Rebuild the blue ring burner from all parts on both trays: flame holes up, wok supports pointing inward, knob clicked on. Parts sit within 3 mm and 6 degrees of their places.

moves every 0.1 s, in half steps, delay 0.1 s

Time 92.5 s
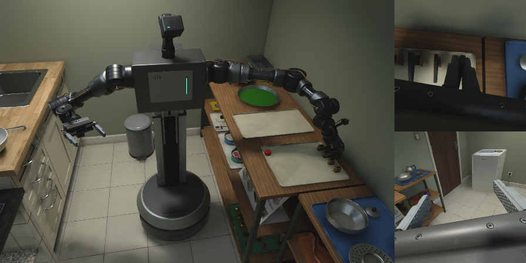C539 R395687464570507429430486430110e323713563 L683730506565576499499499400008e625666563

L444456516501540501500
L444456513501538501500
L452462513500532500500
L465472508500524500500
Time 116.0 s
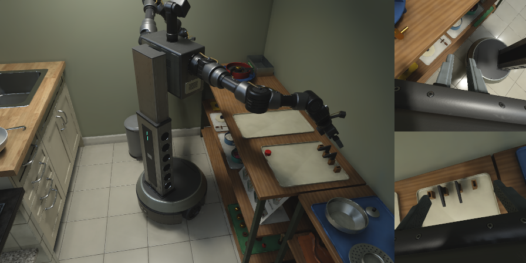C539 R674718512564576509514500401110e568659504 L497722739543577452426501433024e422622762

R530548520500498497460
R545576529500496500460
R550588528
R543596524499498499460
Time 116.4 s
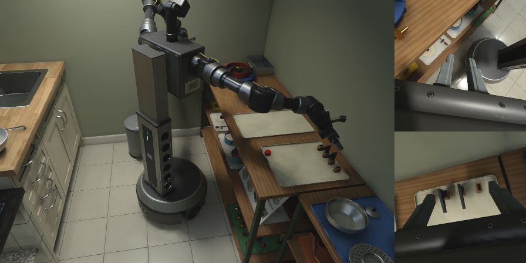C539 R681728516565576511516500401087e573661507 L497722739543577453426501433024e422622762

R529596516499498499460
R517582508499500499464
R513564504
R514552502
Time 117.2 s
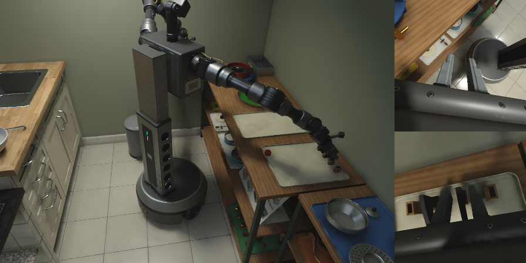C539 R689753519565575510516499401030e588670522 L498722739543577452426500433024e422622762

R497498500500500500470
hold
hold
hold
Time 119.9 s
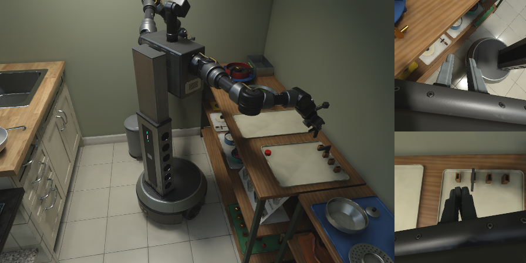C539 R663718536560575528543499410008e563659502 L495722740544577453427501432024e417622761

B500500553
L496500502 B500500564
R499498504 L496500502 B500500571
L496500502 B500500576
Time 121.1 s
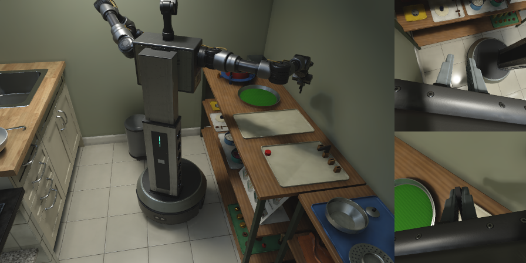C539 R675718655536575555584499446008e607659572 L426722741562577483473501404024e350622720

R501498496 L503500500 B500500515
R501500493
hold
hold
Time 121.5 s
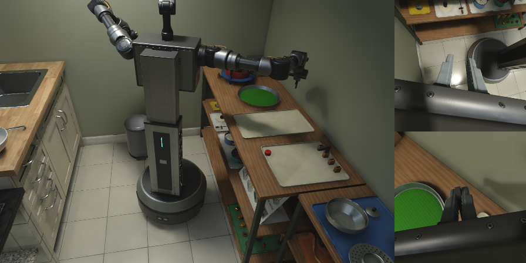C539 R673718667533575557587499451008e610659580 L419722739563577487479501402024e344622714

L500500500
hold
hold
hold
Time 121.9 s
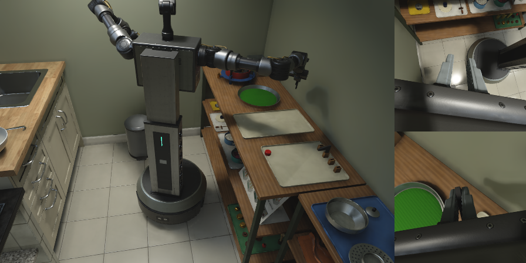C539 R673718666533575557587499451008e609659579 L420722739563577487478501402024e345622714

R497500503
R485500524
R470500552500502500500
R454500578
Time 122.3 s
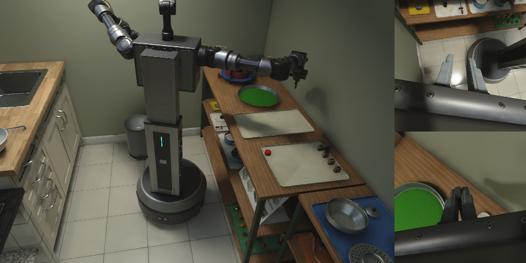C539 R671718669533575557587500451008e610659580 L420722739563577487478501402024e345622714

R446500592500502500500
R443500598500502500500
R442502599499504501500
R442500599
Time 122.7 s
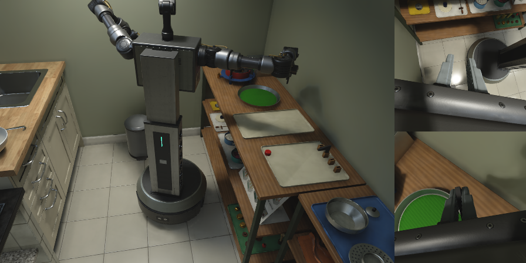C539 R661719687534575556586499449008e614659589 L420722739563577487478501402024e345622714

R442500599500502500500
R443500598500502500500
R443502598500504500500
R443502598
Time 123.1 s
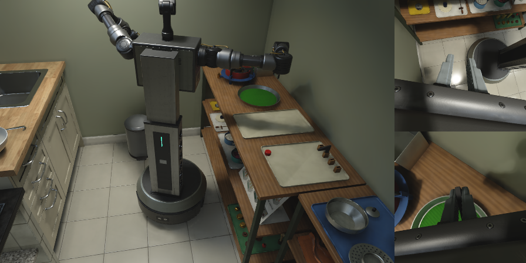C539 R650719706535576555585500447008e618662604 L420722739563577487478501402024e345622714

R443502598500504500500
R443500598
R442500599500504500500e500506610
R442500599
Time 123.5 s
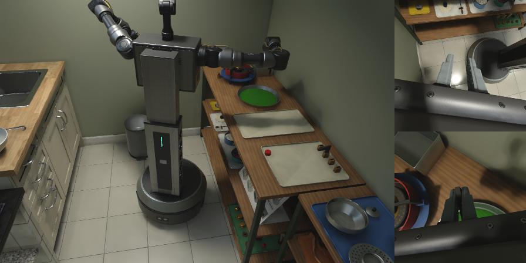C539 R638720725536576554584500445008e620665624 L420722739563577487478501402024e345622714

R443498598500504500500
R442502596
R443500598500502500500
R443500598500502500500
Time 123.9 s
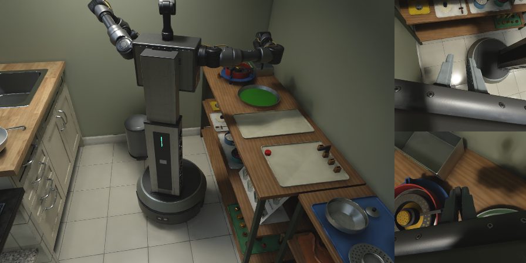C539 R627720745537576553582500443008e618665646 L420722739563577487478501402024e345622714

R442502599500504500500
R440504598
R444510593500504500500
R458520570
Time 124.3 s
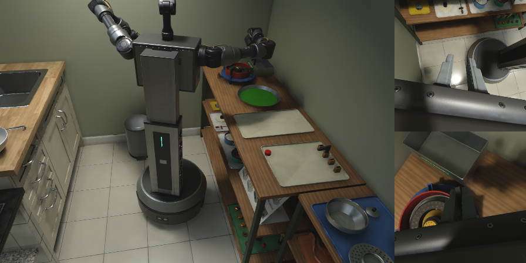C539 R616721764538577552581500442008e610666667 L420722739563577487478501402024e345622714

R474530545
R488524519
hold
hold
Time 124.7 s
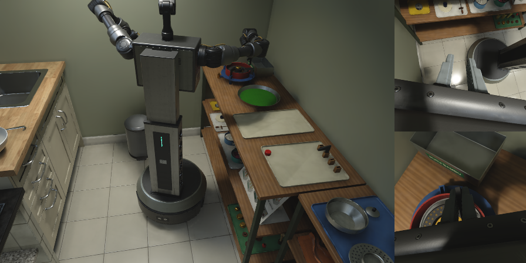C539 R611726773538577552581500441008e603669678 L420722739563577486478500402024e345622714

hold
hold
hold
hold
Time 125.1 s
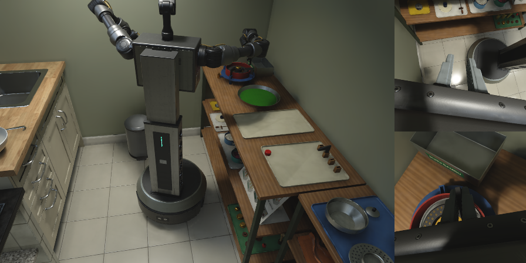C539 R611726773538576552581500441008e603669678 L420722739563577487478501402024e345622714

hold
R501498499
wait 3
R491500521
R483502544
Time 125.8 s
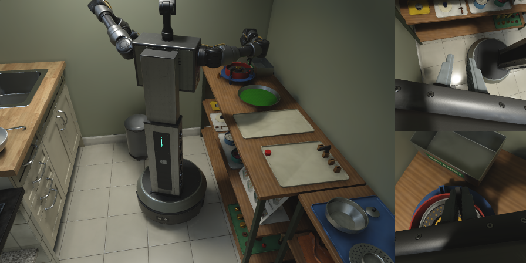C539 R611726773538576552581500441008e603669678 L420722739563577487478500402024e345622714

R475504564
R475504567500498497500
R476508563
R482516551
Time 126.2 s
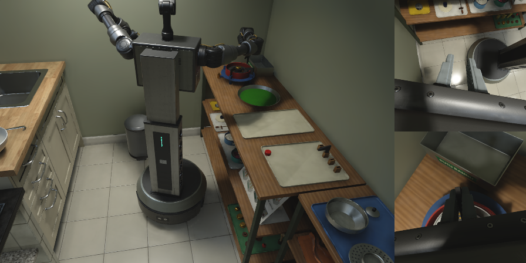C539 R607727785538576552581499441008e596669687 L420722739563577486478500402024e345622714

R490526531
R496534513
R499538501
R500534497
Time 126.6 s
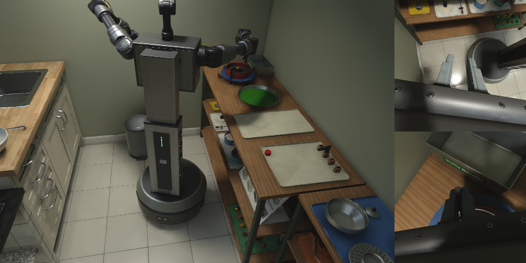C539 R605733791538576552581499441008e589671693 L420722739563577487478500402024e345622714

R499522499
hold
hold
hold
R499508499
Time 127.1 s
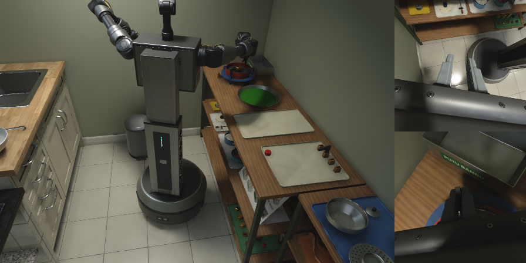C539 R605737791538576552581499442008e589674693 L420722739563577487478501402024e345622714

R500518500
R501526499
R500524500500500500516
R499516499
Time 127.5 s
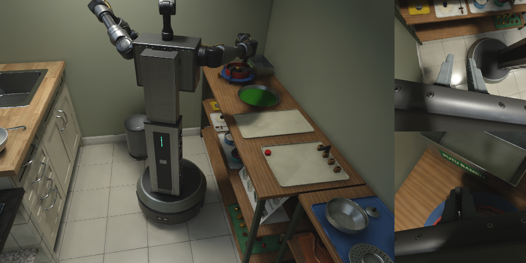C539 R605740791538576552581499441008e588676693 L420722739563577487478501402024e345622714

hold
hold
R501494499
R501468499
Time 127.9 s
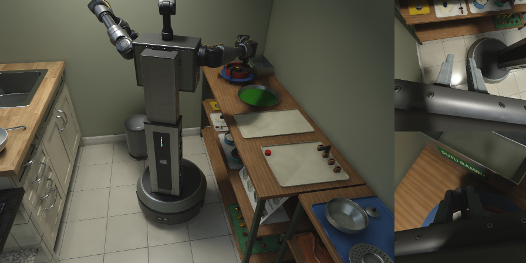C539 R605741790538576552581499441024e588677693 L420722739563577487478501402024e345622714

R501438496500500500506
R509414476e526446481
R518414446499504501500e544448462
R532434414499508501500
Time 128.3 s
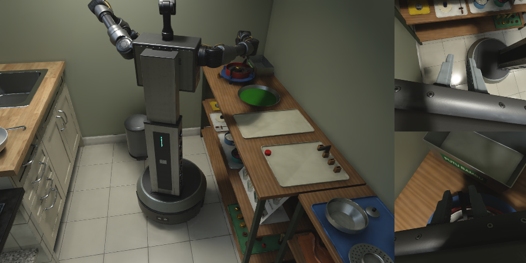C539 R605732789538576553581499442030e591671692 L420722739563577486478500402024e345622714

R538462396500510500500
R544488384500510500500
R544498381500510500500
R542506380499512501500
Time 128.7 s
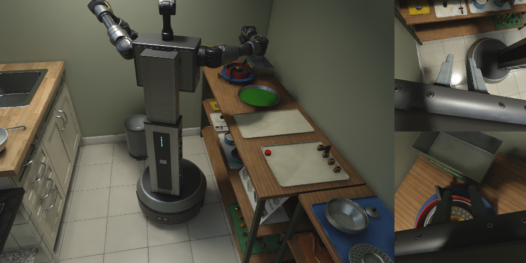C539 R613722768541576550577500437030e606667673 L420722739563577486478500402024e345622714

R542506380499512501500
R541510382499510501500
R542510380500510500500
R542510380500510500500
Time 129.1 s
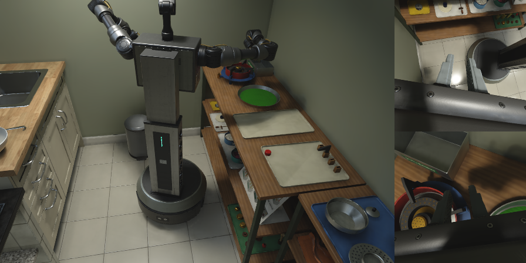C539 R620723748544576547573500432030e613667659 L419722739563577486478500402024e344622714

R542508383500512500500
R541510382499512501500
R541508382499510501500
R541508382500510500500
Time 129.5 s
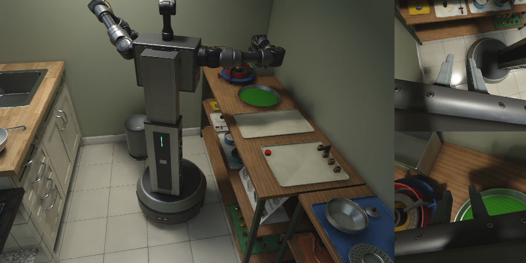C539 R628725724548576544568500426030e619667638 L420722739563577486478500402024e344622714

R539508383499510499500
R539508383499510499500
R539508383499510501500
R539508383500510500500
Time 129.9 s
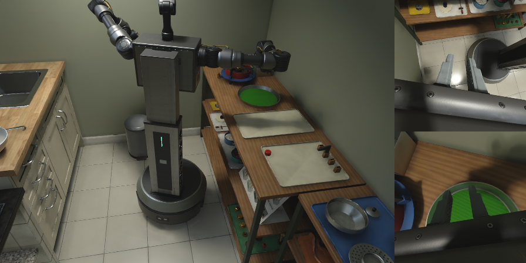C539 R637727698551576540562499422030e619663610 L420722739563577486478500402024e344622714

R538508382500510500500e474478382
R536508380500510500500e467484383
R535508382501512501500
R535508382500510500500
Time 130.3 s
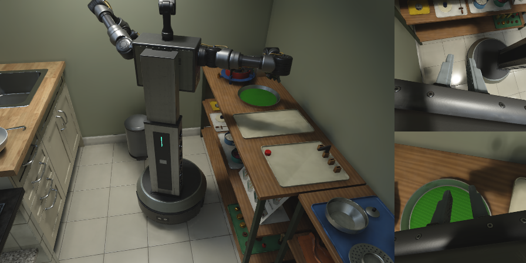C539 R644728678554576537557500418030e615660593 L420722739563577486478501402024e345622714

R534506383500510500500
R535506382500510500500e442486404
R534508380499510501500e443494412
R534508380500510500500e437498415
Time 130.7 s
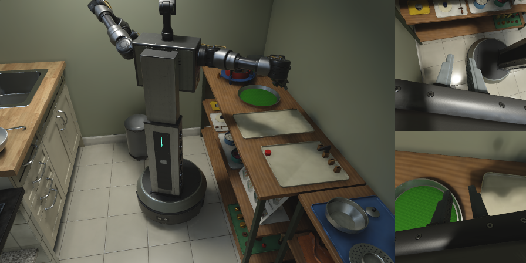C539 R651729655556576533551500414030e605656573 L420722739563577487478501402024e345622714

R532508382500510500500e437500424
R532510379500512500500e439506431
R531508380500512500500
R529508382500510500500
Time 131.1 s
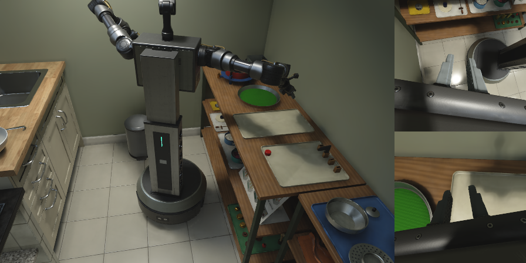C539 R657731631558576529545500411030e593656557 L420722739563577486478500402024e345622714

R528508380500510500500
R529506379500510500500e448506459
R529506379500510500500e455510466
R529506379500510500500e457508470
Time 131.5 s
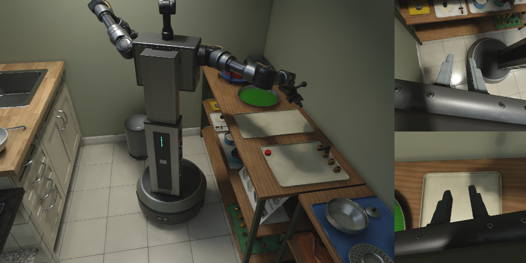C539 R663733608560576525538500408030e582657547 L420722739563577487478501402024e345622714

R529506382500510500500e468506478
R529508382500512500500
R531508380500512500500
R528508380500510500500
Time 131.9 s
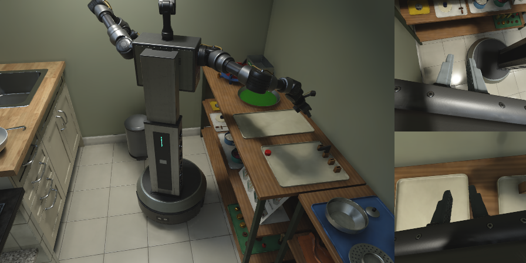C539 R669734584561576521532500405030e575658543 L420722739563577487478501402024e345622714

R529508379499510499500
R528508378499512499500
R529508382500512500500
R531506380500510500500
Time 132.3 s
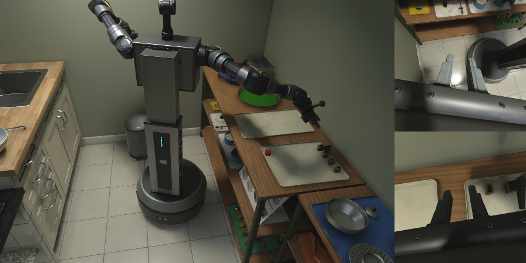C539 R676736557563576516524500403030e574660542 L420722739563577487478501402024e345622714

R529508385500510500500
R523506400499510499500
R518504423
R510502457499504499500
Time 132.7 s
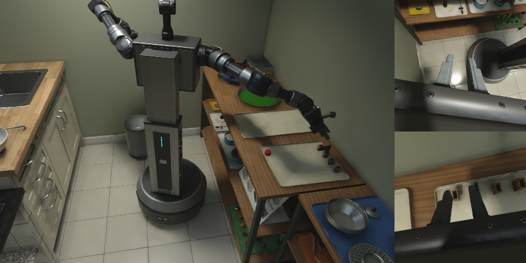C539 R681737538564576512519500402030e578663544 L420722739563577487478501402024e345622714

R504500484500502500500
hold
hold
R500500500
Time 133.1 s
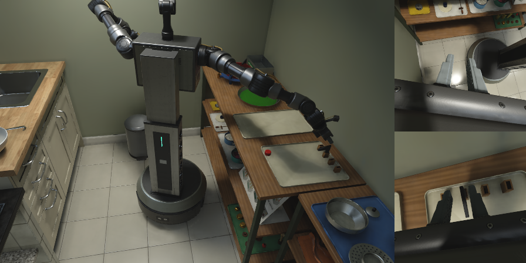C539 R682737532564576511517500401030e580664546 L420722739563577487478501402024e345622714

R503514500
R509538503500502500500
R513554504
R517556502
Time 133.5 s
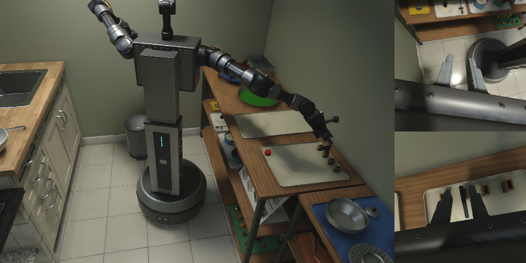C539 R682740533564576511517500401030e581666547 L419722739563577487478501402024e345622714

R517552502
R514546502
R510534501
hold
